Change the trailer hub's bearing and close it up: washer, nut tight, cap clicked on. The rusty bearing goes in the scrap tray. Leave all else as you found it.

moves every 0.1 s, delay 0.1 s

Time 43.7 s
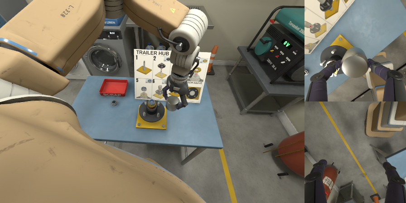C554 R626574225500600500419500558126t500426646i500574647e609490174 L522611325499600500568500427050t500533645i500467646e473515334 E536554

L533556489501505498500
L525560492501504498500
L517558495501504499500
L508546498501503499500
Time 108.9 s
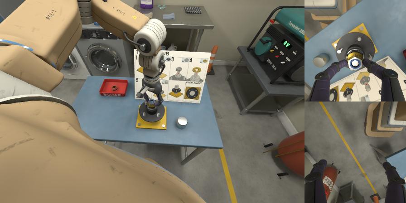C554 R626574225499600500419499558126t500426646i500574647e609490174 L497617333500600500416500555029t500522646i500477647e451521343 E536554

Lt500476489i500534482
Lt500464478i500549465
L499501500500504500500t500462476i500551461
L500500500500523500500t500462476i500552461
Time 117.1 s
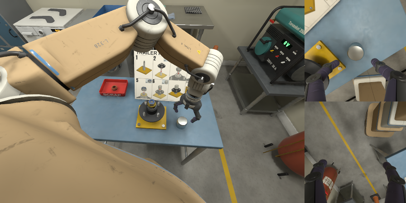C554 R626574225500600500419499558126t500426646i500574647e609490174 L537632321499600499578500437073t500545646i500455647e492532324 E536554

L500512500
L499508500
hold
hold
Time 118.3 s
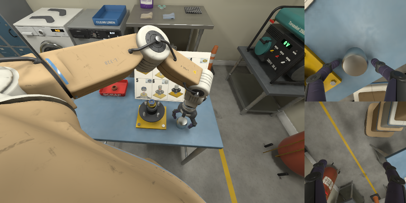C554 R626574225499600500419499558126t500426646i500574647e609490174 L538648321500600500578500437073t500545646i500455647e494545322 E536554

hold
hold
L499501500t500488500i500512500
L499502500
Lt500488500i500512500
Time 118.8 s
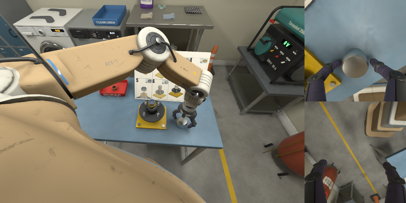C554 R626574225499600500419499558126t500426646i500574647e609490174 L538648322500600500578500437062t500539646i500461647e494546322 E536554

Lt500495499i500508499
Lt500480494i500530491
Lt500465486i500550477
L498499500t500459481i500557467
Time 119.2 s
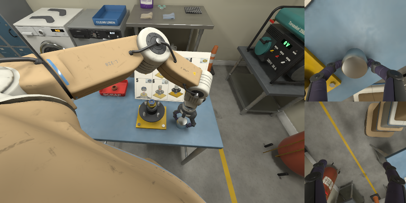C554 R626574225499600500419499558126t500426646i500574647e609490174 L538649321500600500578500437051t500533646i500466646e494546322 E536554

L498497499
L499493499t500459481i500559466
L499487500
L497470501
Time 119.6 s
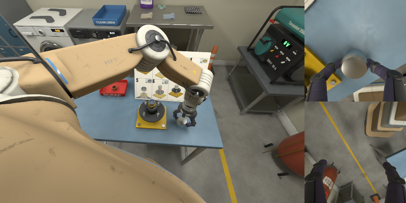C554 R626574225499600500419499558126t500426646i500574647e609490174 L538646321500600500578500437050t500532645i500465646e494545322 E536554

L494453501
L488443503
L480440505
L470443508t500460482i500558467
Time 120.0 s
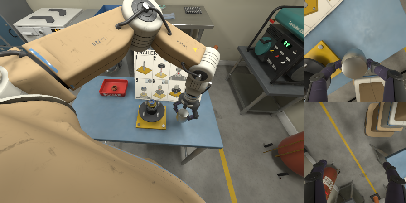C554 R626574225499600500419499558126t500426646i500574647e609490174 L535626322501600501578500437050t500532645i500465646e489532327 E536554

L462450510
L454459513
L448469514
L448482514
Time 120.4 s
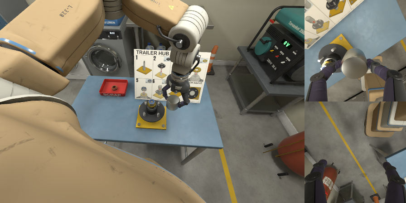C554 R626574225499600500419499558126t500426646i500574647e609490174 L518606327501600501578500437050t500532645i500465646e472516335 E536554

L453493512
L460502510
L469508508
L481510505e487503503
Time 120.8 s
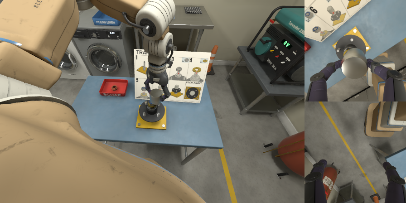C554 R627574225499600500419499558126t500426646i500574647e609490174 L500604332501600500578500437050t500532645i500465646e453513340 E536554

L490510502
L496506500
hold
hold
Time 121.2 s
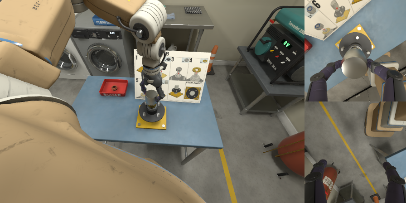C554 R626574225499600500419499558126t500426646i500574647e609490174 L496607333500600500578500437050t500532645i500465646e449514341 E536554

hold
L501509499
L502518499
L501523499
L499524499
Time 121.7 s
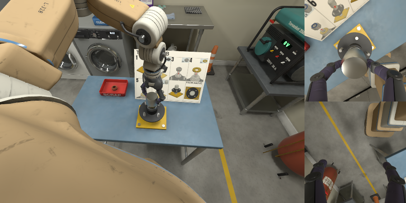C554 R626574225499600500419499558126t500426646i500574647e609490174 L497612333500600500578500437050t500532645i500465646e450517342 E536554

L499520500
L499514500
L499510499
L499509499
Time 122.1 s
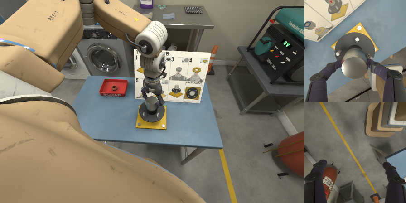C554 R626574225499600500419499558126t500426646i500574647e609490174 L497619333500600500578500437050t500532645i500465646e452522343 E536554

L499508499
L499509499
hold
hold
L499505500
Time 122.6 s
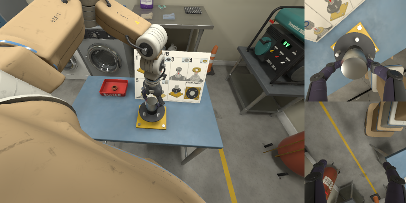C554 R627574225499600500419499558126t500426646i500574647e609490175 L497620333500600501578500437050t500531645i500465646e453523343 E536554

L499502500
L499499500
L499498499t500459481
L499498499
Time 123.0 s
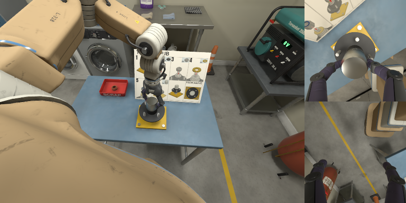C554 R627574225499600500419499558126t500426646i500574647e609490174 L497620333500600500578500437050t500532645i500465646e452523343 E536554

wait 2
L499499499t500478493i500534489
L500501500t500501500i500501500
Lt500502500i500498500
Lt500504500i500497500
L499499499t500511500i500491500
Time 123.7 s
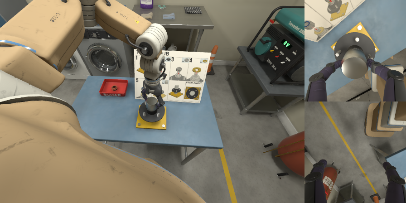C554 R626574225499600500419499558126t500426646i500574647e609490174 L497620333500600500578500437054t500534645i500463646e452523343 E536554

L499495499t500518500i500483500
L498482499t500513501i500488500
L498469499i500494500
L498462499e493473493
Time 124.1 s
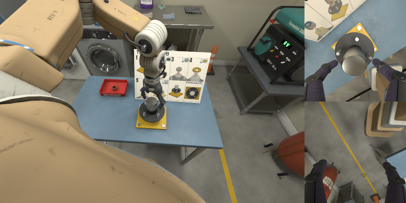C554 R626574225499600500419499558126t500426646i500574647e609490174 L497616333500600500578500437084t500550646i500450646e451521343 E536554

L498461498i500501500
L498463491
L497465481
L496472467
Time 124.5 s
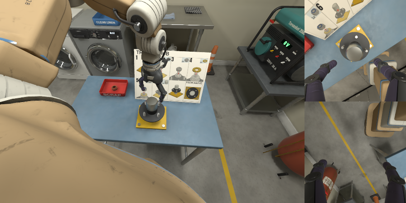C554 R626574225499600500419499558126t500426646i500574647e609490174 L497600332501600500578500437085t500551646i500449646e447510340 E536554

L495483460
L496492472
L498498488
hold
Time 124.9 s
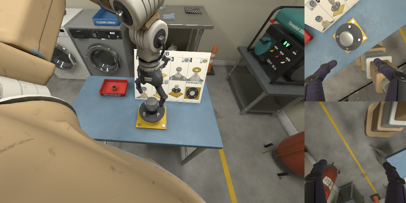C554 R626574225499600500419499558126t500426646i500574647e609490174 L495591319501600501578500437085t500551646i500450646e448504337 E536554

hold
hold
hold
hold
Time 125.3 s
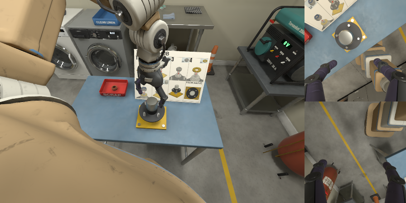C554 R627574225499600500419499558126t500426646i500574647e609490174 L495591318500600500578500437085t500551646i500450646e448504337 E536554

hold
hold
hold
hold
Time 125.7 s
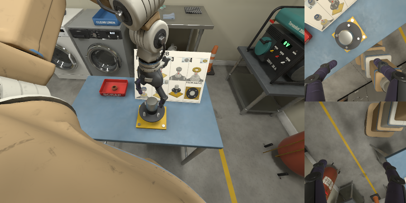C554 R627574225499600500419499558126t500426646i500574647e609490174 L495591318500600500578500437085t500551646i500450646e448504337 E536554

hold
hold
hold
hold
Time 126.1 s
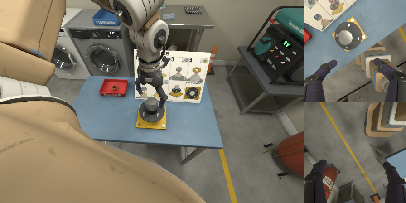C554 R627574225499600500419499558126t500426646i500574647e609490174 L495591318500600500578500437085t500551646i500450646e448504337 E536554

done
